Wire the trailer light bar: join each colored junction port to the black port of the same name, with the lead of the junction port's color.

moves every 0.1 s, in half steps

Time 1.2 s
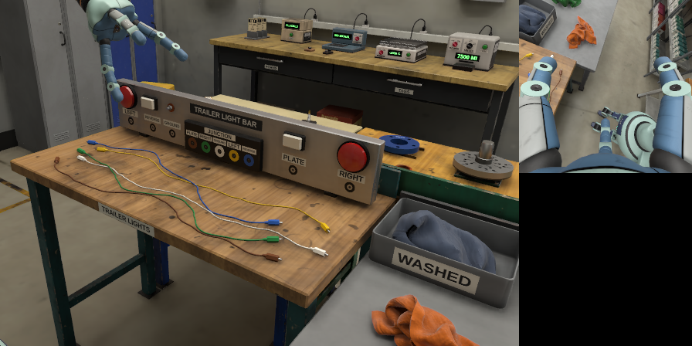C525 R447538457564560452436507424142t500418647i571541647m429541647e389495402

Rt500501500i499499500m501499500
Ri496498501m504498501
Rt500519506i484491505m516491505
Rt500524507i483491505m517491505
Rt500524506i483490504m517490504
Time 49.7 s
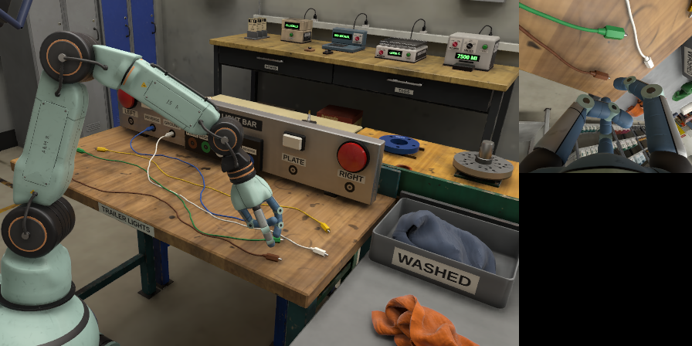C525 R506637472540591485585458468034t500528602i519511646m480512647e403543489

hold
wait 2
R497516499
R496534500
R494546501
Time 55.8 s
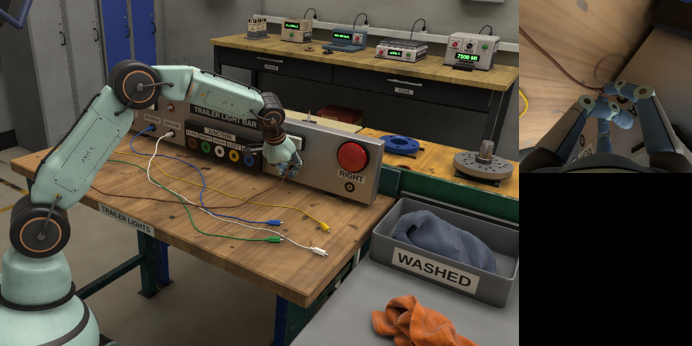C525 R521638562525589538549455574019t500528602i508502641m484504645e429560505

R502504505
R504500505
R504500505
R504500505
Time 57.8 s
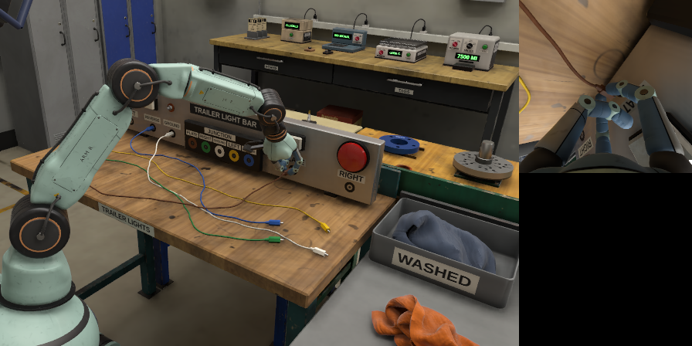C525 R522634560525589538548454574019t500528602i508504642m486500643e428559504

R510456469
R511468480
R505484491
hold
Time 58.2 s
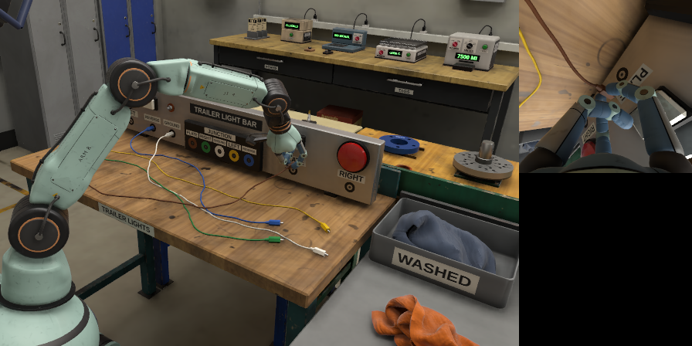C525 R523628556525589538549455574019t500528602i508505642m486500643e428558502

hold
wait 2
R500500500500494500500
R503500501500488500500
R504500500500482500500
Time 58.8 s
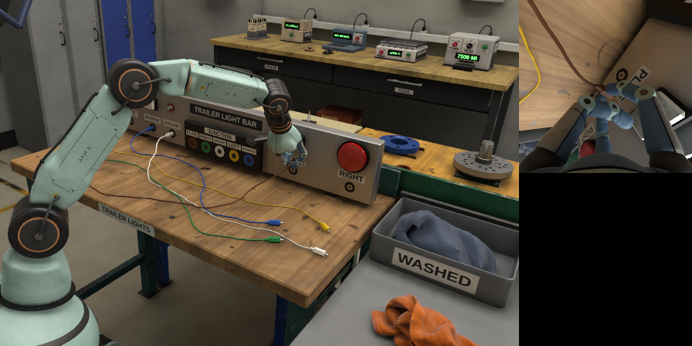C525 R523628556523589539546455577019t500528602i508505642m486500643e429559502

R503500501500476500500
R503500501502476499500
R504502500502478499500
R504500500500482500500
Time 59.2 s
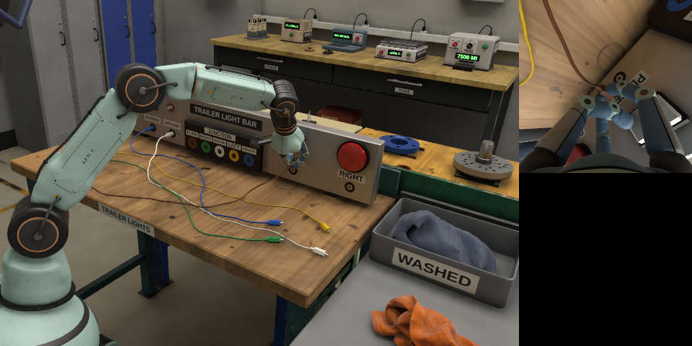C525 R524628556516589543532454583019t500528602i508505642m486500643e432561502

R503500501500488500500
R501500502500494500500
hold
hold
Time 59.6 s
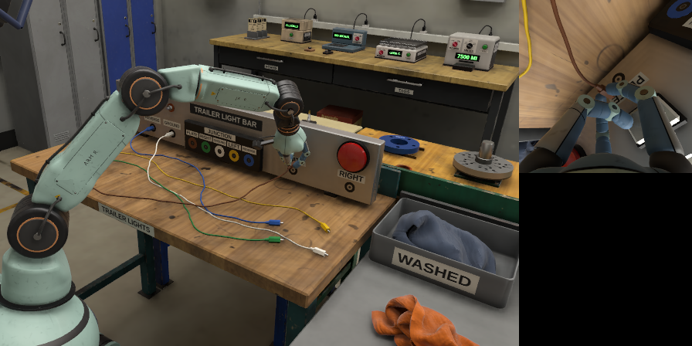C525 R524628557514589544527454585019t500528602i508505642m486500643e434563502

hold
hold
hold
hold
R493500490
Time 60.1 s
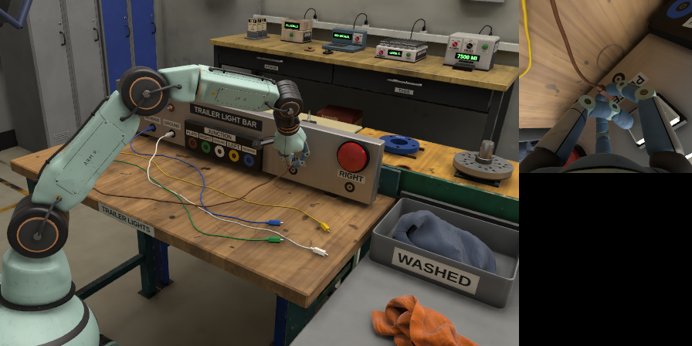C525 R524628556514589544527454585019t500528602i508505642m486500643e434563502

R485502480
R476508469498506501500
R470516461495512502500
R467526460491520504500
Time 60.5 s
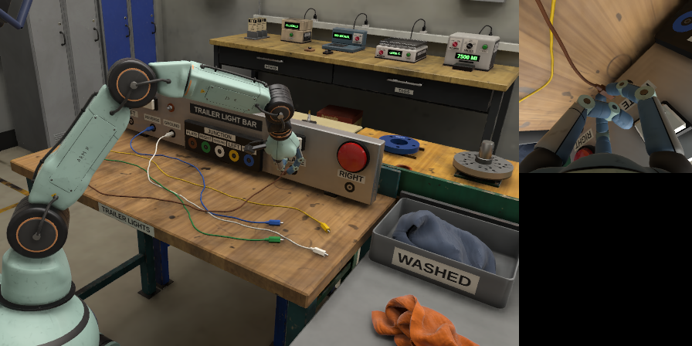C525 R519631549516590541533457584019t500528602i508505642m486500643e429558500

R469532464487526506500
R469536465488528507500
R470540467488528507500
R479548477489520505500
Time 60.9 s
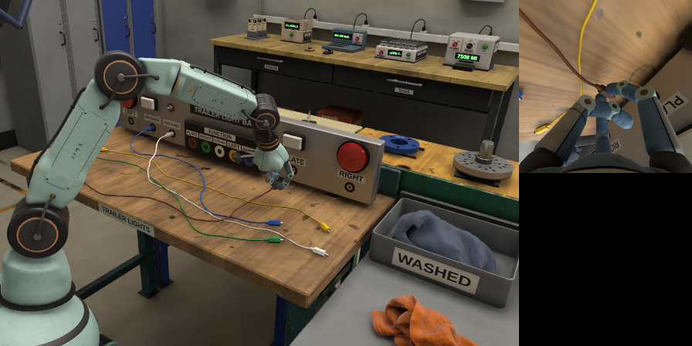C525 R512639541518594529551465579019t500528602i508505642m486500643e422554499

R488550488495510502500
R496542495498504501500
R499524498498502501500
R498510501
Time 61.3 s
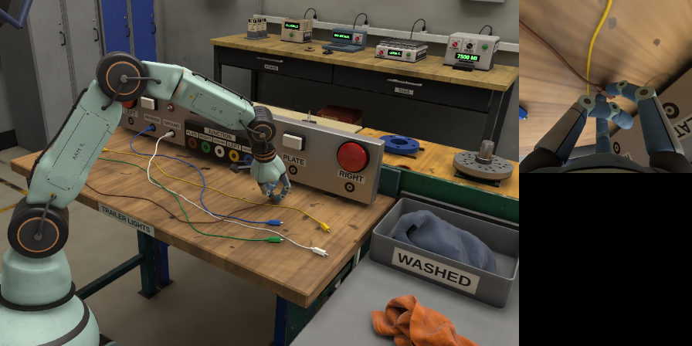C525 R511646540519594527554467578019t500528602i508505642m486500643e423555500

R500504500
hold
hold
hold
Rt500500501i508504500m493504499
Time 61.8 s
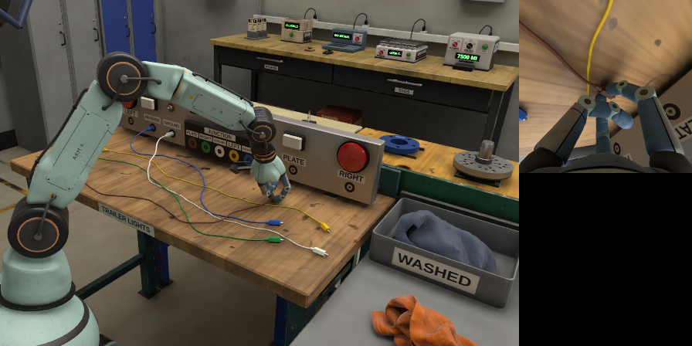C525 R511647540518595527554467578019t500528602i508505642m486500643e423555500

Rt500500498i507504499
hold
Ri510505502m492507502
Ri508504504m497507503
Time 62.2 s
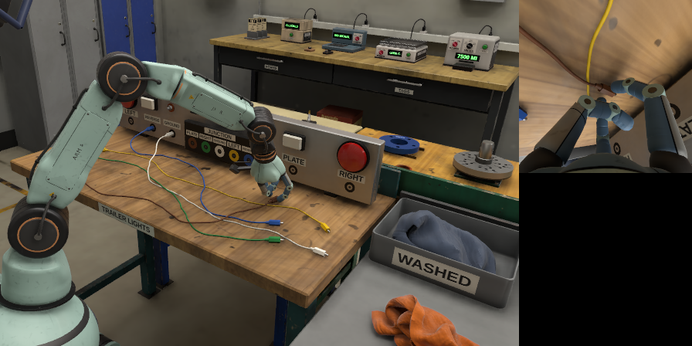C525 R511647540518595527554467578031t500528600i517510642m478506643e423555500

Ri505503504m500506504
Rt500500501i501501503m503504503
Ri499500502
Rt500500502
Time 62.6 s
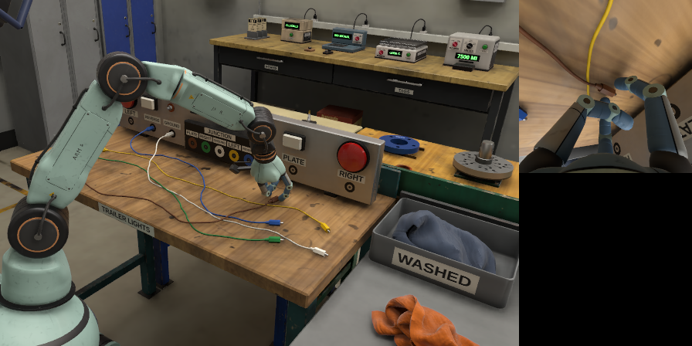C525 R511647540518595527554467578034t500528601i520512646m480511646e423555500

Rt500500502
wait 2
R500482500
R497464499502504499500
R494460496505516496500
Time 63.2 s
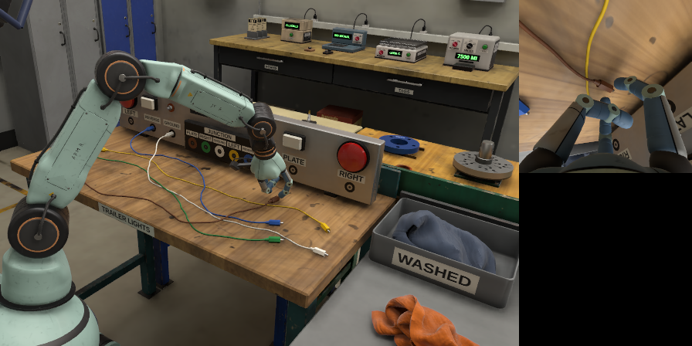C525 R511643540519594527555467577034t500528602i520512646m480511646e422554499

R492468492506528493500
R492478492508532492500
R492484492508530492500
R493490494507524495500
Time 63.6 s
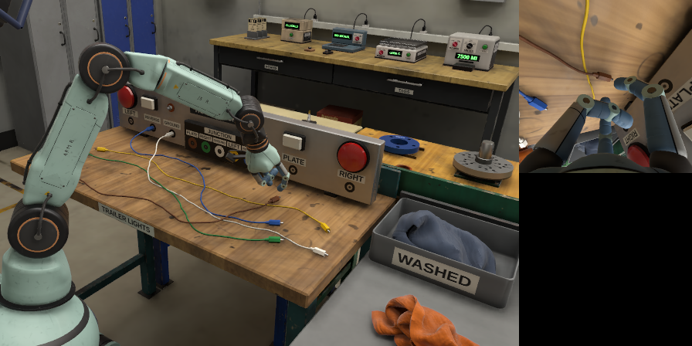C525 R510638539530592527568460561034t500528602i520512646m480511646e414549497

R495492498503518497500
hold
R500498500500502500500
hold
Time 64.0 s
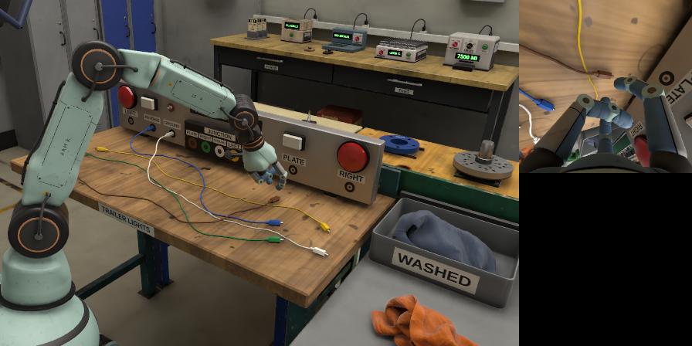C525 R509637538534591525572458555034t500528602i520512646m480511646e412548497

hold
hold
R502514499500494500500
R504530500500486500500
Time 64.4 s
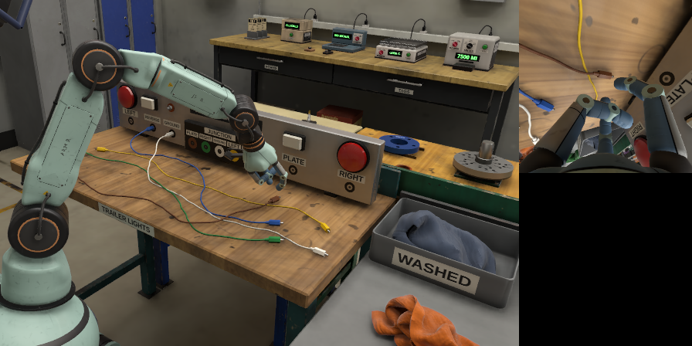C525 R509638538533591526571458556034t500528602i520512646m480511646e413548497

R504542500500484500500
R504548500500486500500
R502538499
R502526499
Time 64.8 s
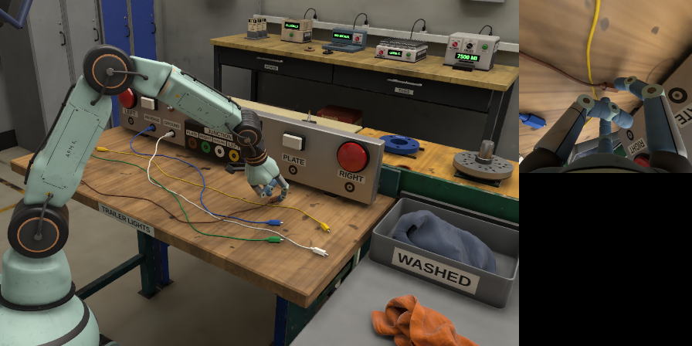C525 R510646538530591529565458563034t500528602i520512646m480511646e417551498

R500512500
hold
hold
hold
hold
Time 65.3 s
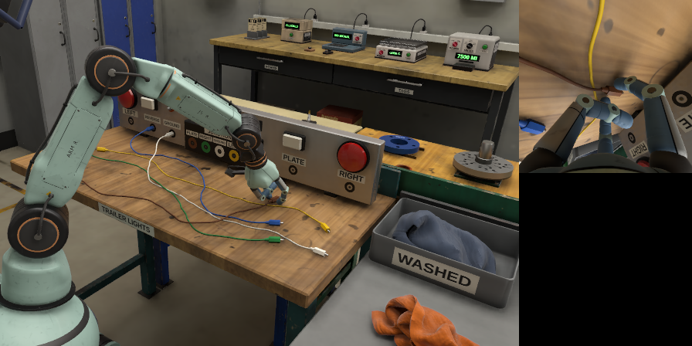C525 R510648538530591529565458563034t500528602i520512646m480511646e418551498

Ri493496501m507496501
Ri486492493m514492493
Ri486492493m505497500
Ri486492492m514492493
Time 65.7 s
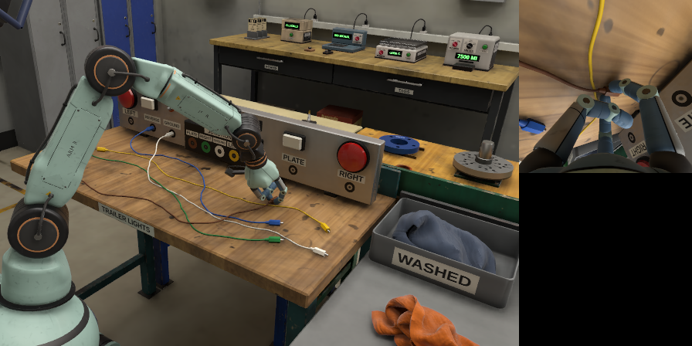C525 R510648538530591529565458563022t500528602i512506644m486506644e418551498

R500500500i486493491m514494491
Ri486494491m515494491
Ri485497491m514496492
Rt500500498m512498494
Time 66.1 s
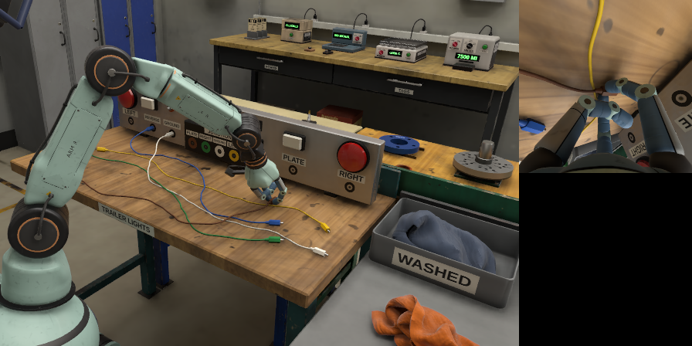C525 R510648538530591529565458563019t500528603i511502642m487503643e418551498

Rt500500497
hold
hold
hold
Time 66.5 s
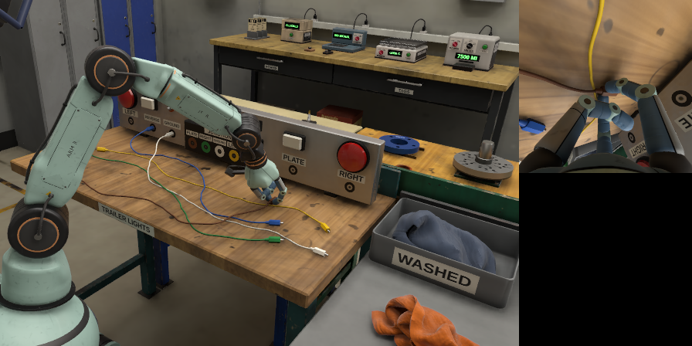C525 R510648538530591529565458563019t500528599i511502642m487503643e418551498

R500484500
R501464502
R504442505502498499500
R512430512502492499500
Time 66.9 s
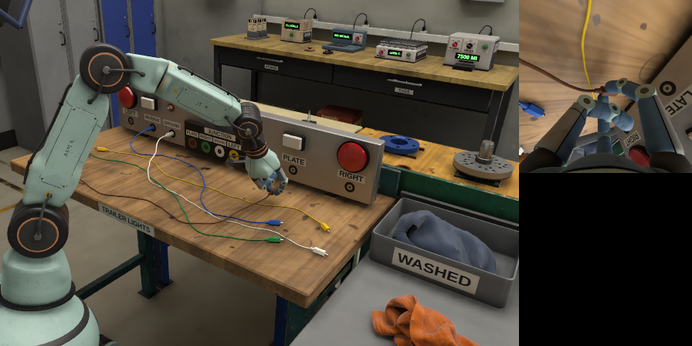C525 R511639539530590530564457564019t500528600i511502642m487503643e416550497

R534434533501482497500
R553446555503474497500
R556468563504476498500
R546484556504484498500
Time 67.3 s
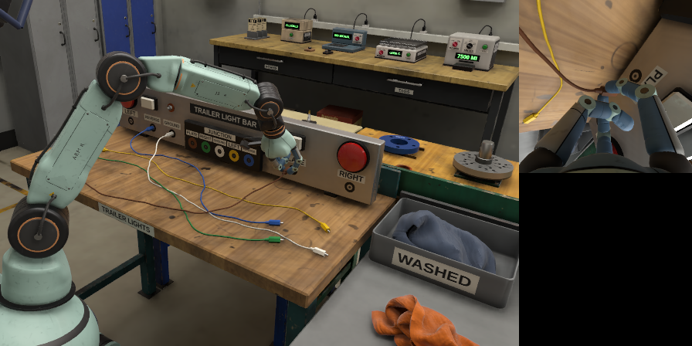C525 R521629550526590536553456573019t500528599i511502642m487503643e423554500

R533494545504492498500
R520498531
R511500515
hold
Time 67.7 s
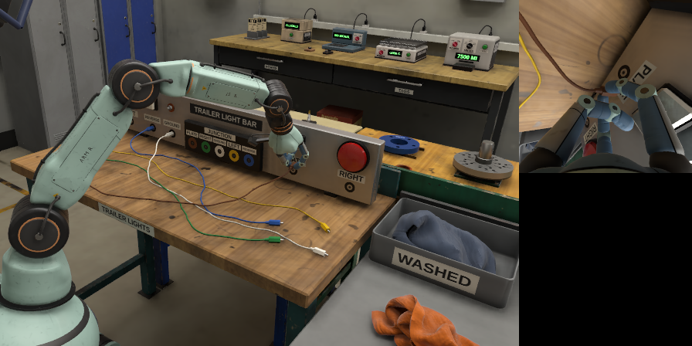C525 R525629556525589537551455573019t500528599i511502642m487503643e429559502

hold
hold
hold
hold
hold
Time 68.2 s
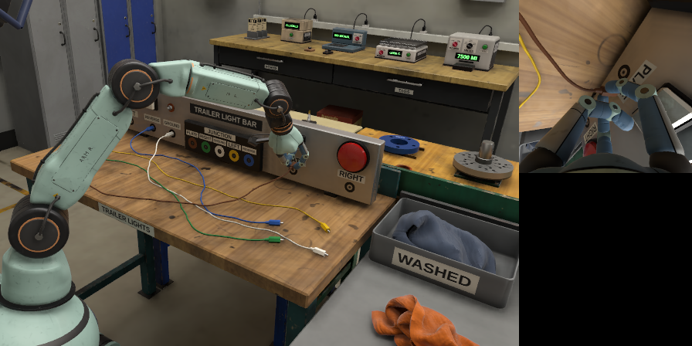C525 R525629556526589538551454573019t500528599i511502642m487503643e429559502

R495512509500502500500
R491526519500506500500
R489536525500510500500
R487538525499510498500
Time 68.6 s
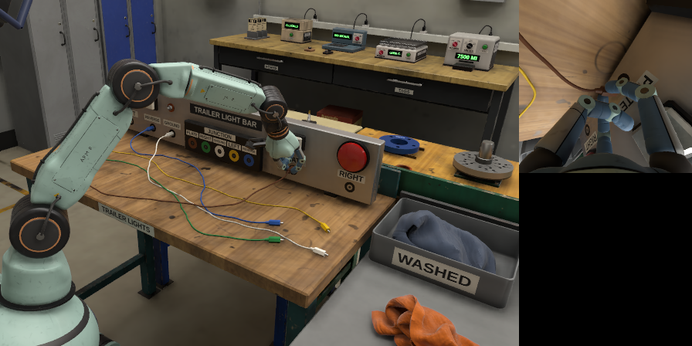C525 R523635560528589536555454570019t500528599i511502642m487503643e428559504

R489530520499508498500
R493518514500504500500
R500510509
R502504505
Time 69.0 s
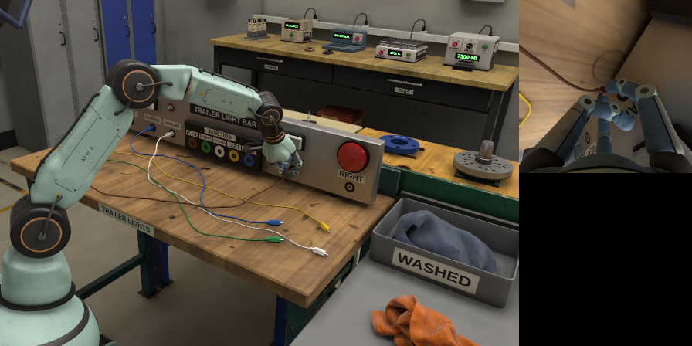C525 R522638563529589535556454569019t500528600i511502642m487503643e428560506

R504500505
R504500505
R505500507
R503500507
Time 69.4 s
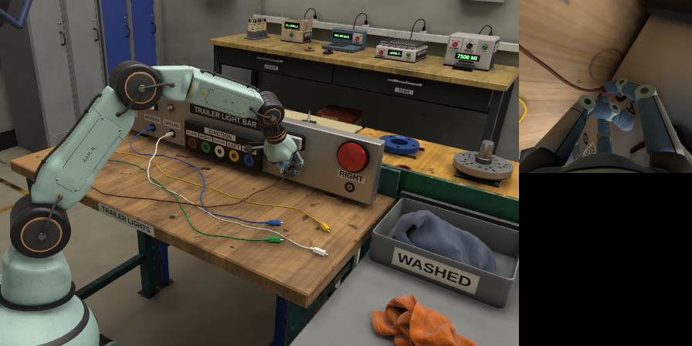C525 R523638564529589535556454569019t500528599i511502642m487502643e429561506

R506500508504500498500
R507498510508502494500
R508498509508502494500
R506498508507500495500
